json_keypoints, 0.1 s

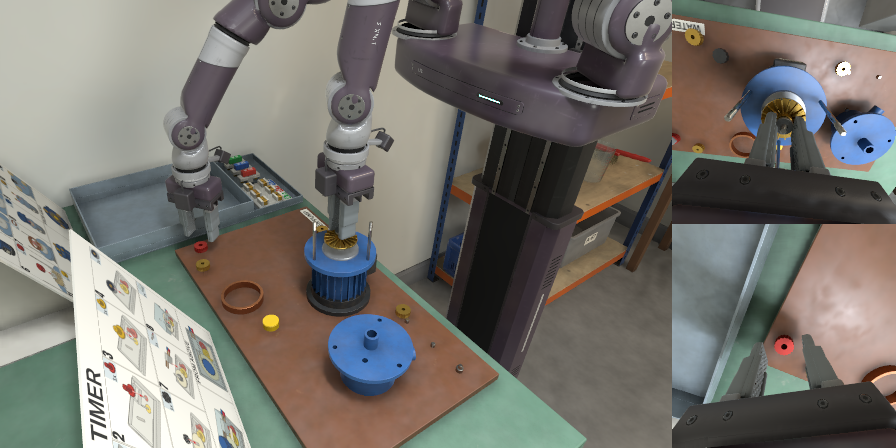R 546 -260 58, -1 0 -100, -61 79 0, 44. L 387 7 171, 1 0 -100, 3 100 0, 21. Base. Camera 784 547 639, -48 -67 -57, -83 56 3
{"right": {"points": [547.0, -259.2, 177.8, 565.9, -284.9, 57.8, 526.6, -234.4, 57.9]}, "left": {"points": [386.6, 6.9, 290.8, 387.8, 27.0, 170.8, 386.6, -13.8, 170.9]}, "base": [0.0, 0.0, 0.000]}

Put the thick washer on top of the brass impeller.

{"right": {"points": [547.0, -259.2, 177.8, 565.8, -285.0, 57.8, 526.5, -234.4, 57.8]}, "left": {"points": [386.6, 6.5, 286.0, 387.6, 16.0, 166.0, 387.0, -4.0, 166.0]}, "base": [0.1, 0.1, 0.000]}
